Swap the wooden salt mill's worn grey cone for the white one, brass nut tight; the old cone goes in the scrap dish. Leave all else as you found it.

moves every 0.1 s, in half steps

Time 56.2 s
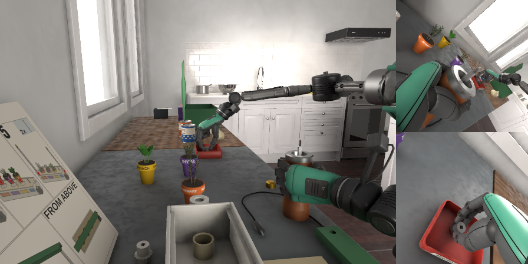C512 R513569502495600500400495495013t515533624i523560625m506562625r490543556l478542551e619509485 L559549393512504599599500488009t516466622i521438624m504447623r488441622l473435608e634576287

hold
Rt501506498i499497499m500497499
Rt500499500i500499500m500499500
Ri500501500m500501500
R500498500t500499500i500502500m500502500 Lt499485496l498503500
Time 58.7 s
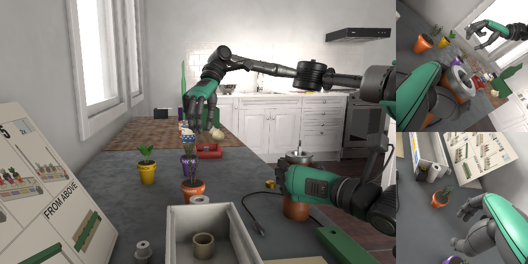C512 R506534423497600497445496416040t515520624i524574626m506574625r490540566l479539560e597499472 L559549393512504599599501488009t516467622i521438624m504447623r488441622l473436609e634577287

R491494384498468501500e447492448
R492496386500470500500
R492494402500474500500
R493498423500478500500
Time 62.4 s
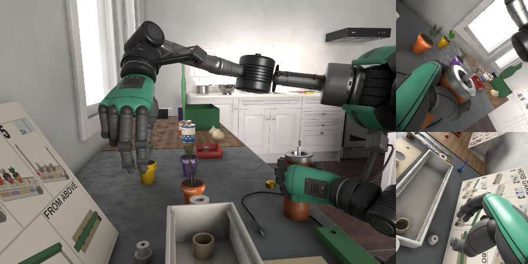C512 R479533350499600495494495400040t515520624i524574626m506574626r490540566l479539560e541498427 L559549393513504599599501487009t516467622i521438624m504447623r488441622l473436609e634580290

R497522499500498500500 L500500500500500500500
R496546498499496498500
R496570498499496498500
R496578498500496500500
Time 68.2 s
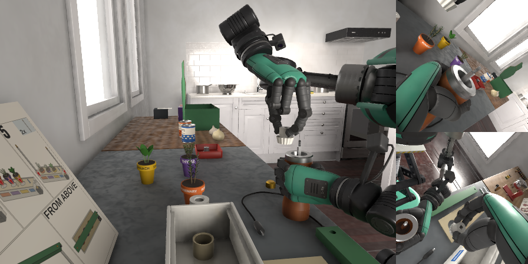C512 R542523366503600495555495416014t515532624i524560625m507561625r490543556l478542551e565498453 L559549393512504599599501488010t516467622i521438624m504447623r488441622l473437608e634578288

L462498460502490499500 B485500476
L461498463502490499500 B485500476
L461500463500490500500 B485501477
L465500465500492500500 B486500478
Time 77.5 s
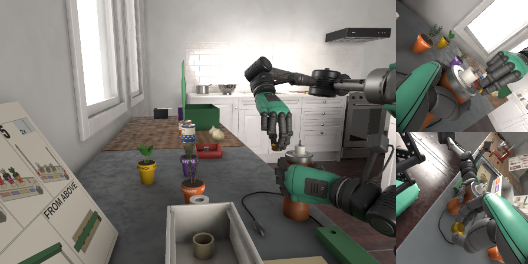C512 R555541413501600495521495402019t515529624i524563625m506563626r490543556l478541551e616506484 L559549393513504599599501487010t516467622i521438624m504447623r488441622l473437608e634576287

R505422415500444500500i499494498
R505436404499446498500e405472436
R503448397501446497500
R503458397500450500500
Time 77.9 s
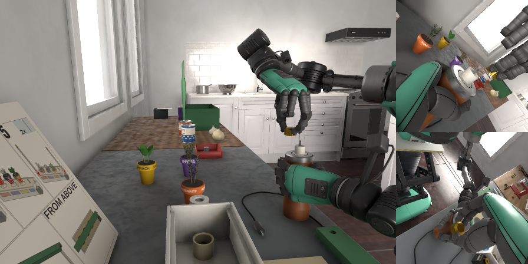C512 R556528394503600496557495418019t515529624i524562625m506563626r490543556l478541551e597501471 L559549393513504599599501487010t516467622i521438624m504447623r488441622l473437608e634576287

R503484421500464500500
R503506451500480500500
R500512481500492500500
R500506496
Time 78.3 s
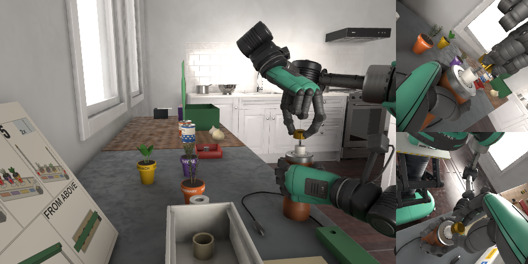C512 R556528384504600497568495426019t515529624i524562625m506563626r490543556l478541551e588500461 L559549393513504599599501487010t516467622i521438624m504447623r488441622l473437608e634576287

hold
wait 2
R501500497
R501502497
R501506497
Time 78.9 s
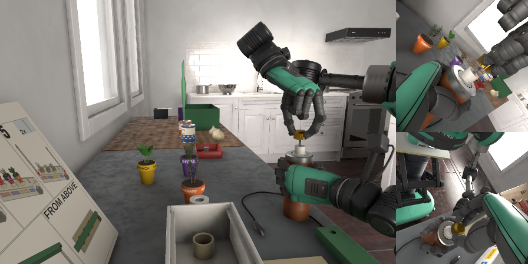C512 R556529384503600496567495426019t515529624i524562625m506563626r490543556l478541551e588500461 L559549393513504599599501487010t516467622i521438624m504447623r488441622l473437608e634576287

R500510500
R500510500
R500510500
R500510500
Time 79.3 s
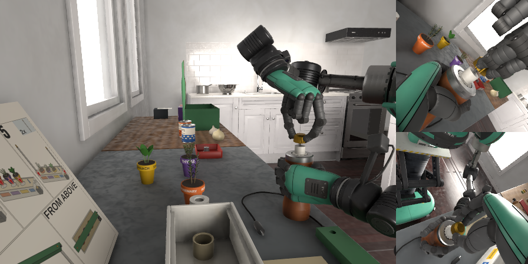C512 R556530384503600496567495426019t515529624i524562625m506563626r490543556l478541551e588501461 L559549393513504599599501487010t516467622i521438624m504447623r488441622l473437608e634576287

R500510500
hold
hold
R500502500500548500500e533494539
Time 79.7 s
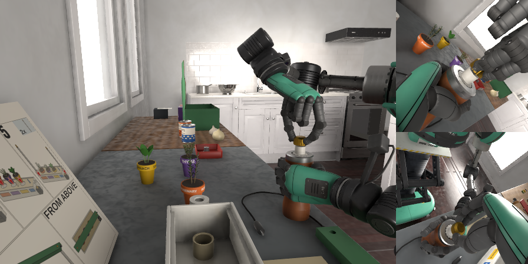C512 R556532384503600496567495426019t515529624i524562625m506563626r490543556l478541551e588502462 L559549393513504599599502487010t516467622i521438624m504447623r488441622l473437608e634576287

R500502500500600500500
R501502502498626501500
R501502502498626501500e586486569
R500502500498616501500
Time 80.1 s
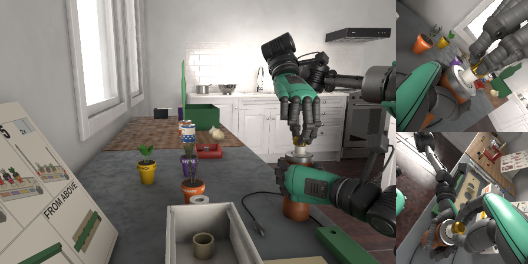C512 R556532384500600496497496400019t514529624i524562625m506563626r490543556l478541551e602500475 L559549393513504599599502487010t516467622i521438624m504447623r488441622l473437608e634576287

R501502497497608502500
R499502498497604502500
R500502500498602501500
R499502498498602501500e482474485
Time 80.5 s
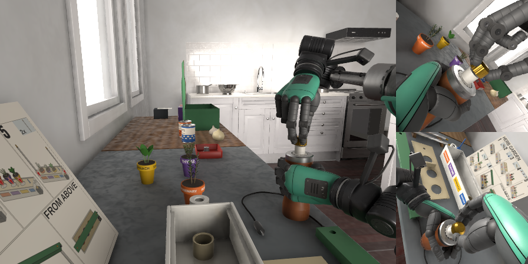C512 R557532384497600496430496428019t514529624i524562625m506563626r490543556l478541551e609497479 L559549393513504599599502487010t516467622i521438624m504447623r488441622l473437608e634575286

R499502498498608501500
R501500497498614501500t502514496e437450442
R500500496498618501500
R500500496498622501500e417440394
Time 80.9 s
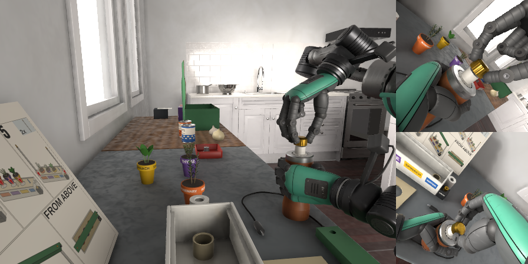C512 R557532383496600499400496499019t514529624i524563625m506564626r490543556l478541551e598488469 L559549393513504599599502487010t516467622i521438624m504447623r488441622l473437608e634576287

R500500496500626500500e429426375 Lt500484495l499502500
R501502495502622499500t502512497m500492497e461400369
R502502496503586501500t501505499i499498499m500496499e490412403
Rt500499500i500500499m500499500e507446454
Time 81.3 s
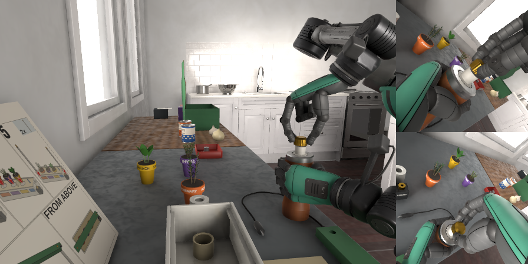C512 R556532383496600502426496567019t514530624i524563625m506564626r490543556l478541551e589471446 L559549393512504599599502487009t516466622i521438624m504447623r488441622l473436609e634576287

R501502502502470499500t500498500i500501500m500501500e525478518
R499502503501414497500t500498500i500501500m500501499
R502502503502382499500t500497500i500502500m500502499
R500500504503374501500t500495500i500504500m500504500
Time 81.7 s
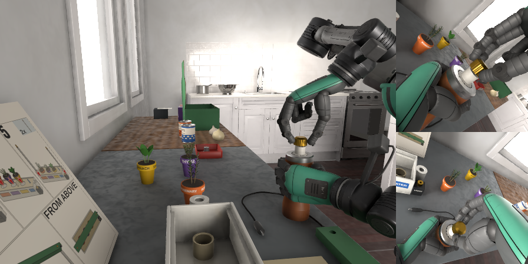C512 R557533383496600501405496531024t514527624i524565625m506567626r490543556l478541551e596473458 L559549393513504599599502487009t516466622i521438624m504447623r488441622l473436609e634576287

R499500503503378501500i500505500m500506499r500499502l501498503
R499500503502384499500t501497500m500504499r500498506l501498506e568572590
R499500503500392500500r500498504
R499500503500398500500m500499500r500498506l500500502
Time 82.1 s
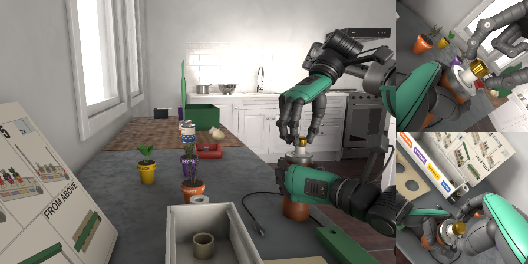C512 R557533383496600498413496451033t515523624i524570625m506572625r490541560l479539556e609487477 L559549393513504599599502487009t516466622i521438624m504447623r488441622l473436609e634576287

R498500501500400500500m500499500r500499505l500500502
R497500499499402498500
R496500500499402498500l501499502e473532493
R498500501499398498500r500500501l500500502e454542479
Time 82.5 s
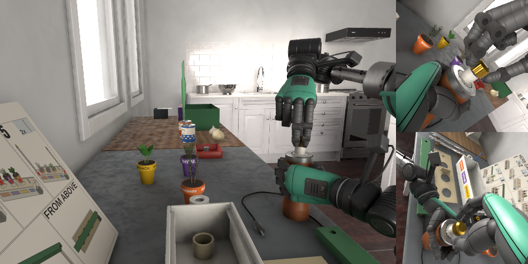C512 R557533384498600496464496407033t515523624i524570625m506571625r490540565l479539558e609494479 L559549393513504599599502487009t516466622i521438624m504447623r488441622l473436609e634576287

R498500501499386498500
R497498499499378498500l500500501
R499502498502374499500e414508423
R499500498502392499500t500504500i500497500m500496500
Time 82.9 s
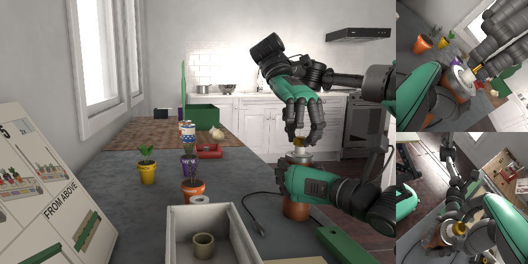C512 R556533384502600495545495411033t515523624i524570625m506571625r490540566l479539560e594499468 L559549393513504599599502487009t516466622i521438624m504447623r488441622l473436609e634576287

R499500498501436497500t500509500i500492500m500490500
Rt500511500i500490500m500489500
Rt500503499i499500500m500500499
Rt501507497i499502499m500501498r500500498l500501498
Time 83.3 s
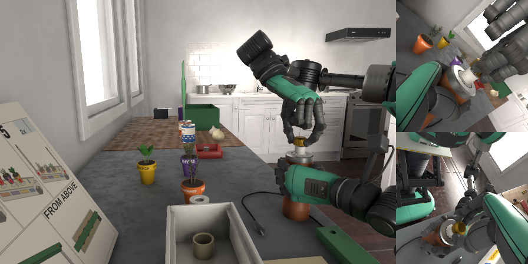C512 R556533384504600496568494427022t515527625i524564625m506564626r490540566l479539560e588500462 L559549393513504599599502487009t516466622i521438624m504447623r488441622l473436609e634576287

Rt501512496i499499499m500498498r500500497l501500497
Ri500497499l501501497
R500498500500518500500t501512497i500496499m500495498r500500497l501501497
R502498499501564502500i500496499m500494498r500500497e543494549
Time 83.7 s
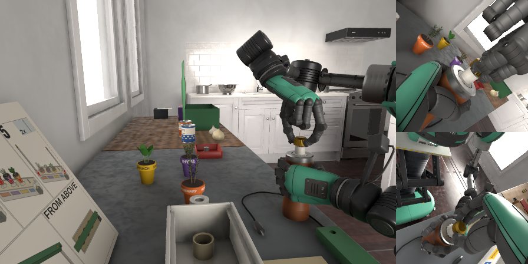C512 R556533384504600496565495424021t515529623i523564624m506565624r490540563l479540556e589500462 L559549393513504599599502487009t516466622i521438624m504447623r488441622l473436609e634576287

R503500501499606503500t501512497l500500498
R503500501498626501500r500500497l500500498e587492578
R502500499498624501500i499496499l500500498
R501498497498614501500r499501497l500501498
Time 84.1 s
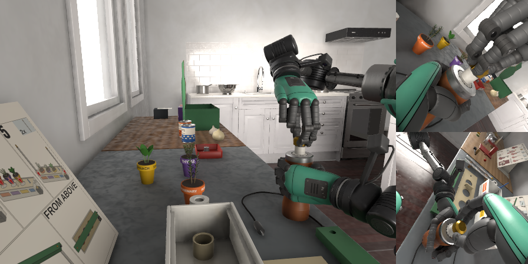C512 R556533384500600496491496400020t515530624i524564624m507565624r491540559l479540553e604498476 L559549393513504599599502487009t516466622i521438624m504447623r488441622l473436609e634576286

R501498497497606502500e545480529
R502498499497602502500
R501498497497602502500r500501499l500501499
R501498497498604501500
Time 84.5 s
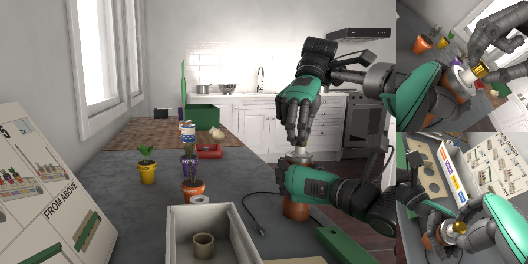C512 R557533384497600497427495432020t515530624i523564624m507565624r490541557l478541552e609494479 L559549393513504599599502487009t516466622i521438624m504447623r488441622l473436609e633576286

R500498496498610501500
R498498497498614501500r500501499l500500499e431442429
R498498497498620501500
R500498496500624500500e417438386
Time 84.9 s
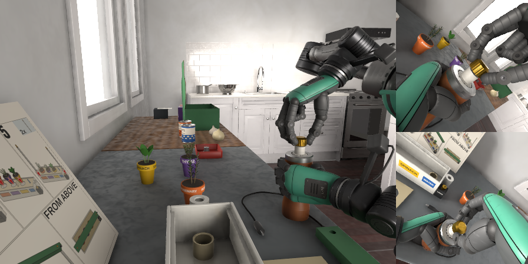C512 R557533383496600499400496505020t515530623i523564624m507565625r490542556l478542551e597484467 L559549393513504599599502487009t516466622i521438624m504447623r488441622l473436609e634575286

R501498495500626500500e436424371
R502500496502616499500t502508498i500497499m500495498e469408376
R502498499502574499500t501502500i500499500m500498500e496426416
R501498502502518499500t500499500i499500500m500500499e514456468
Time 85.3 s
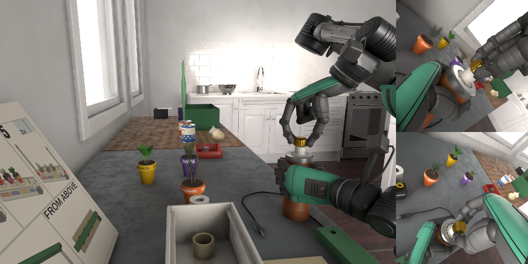C512 R557533383496600502431495572021t515530624i524565625m507566625r490542556l478542551e590469445 L559549393513504599599502487009t516466622i521438624m504447623r488441622l473436609e634576287

R499498503502452499500t500498500i500501500m500501500e531484535
R502500503502402499500t500498500i500502500m500502500
R502498503502378499500t500497500i500503500m500502500
R500498504503376501500m500502500
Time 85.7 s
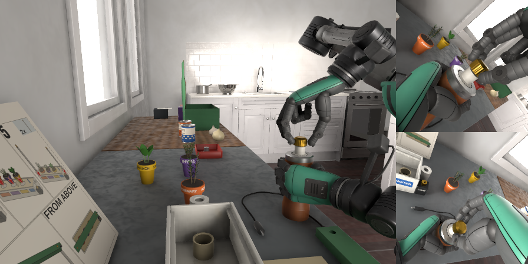C512 R557533383496600500403496525026t515527624i523568625m507568625r490542556l478542551e598472460 L559549393513504599599502487009t516466622i521438624m504447623r488441622l473436609e634575286

R498500504503382501500i500501500
R499500503503386501500t500498500i500501500m500502500r500498503l500499501
R499500503502392499500t500497500i500501500r500498506l501498505
R498500504500398500500i500502500r500498506l500498504e536544537
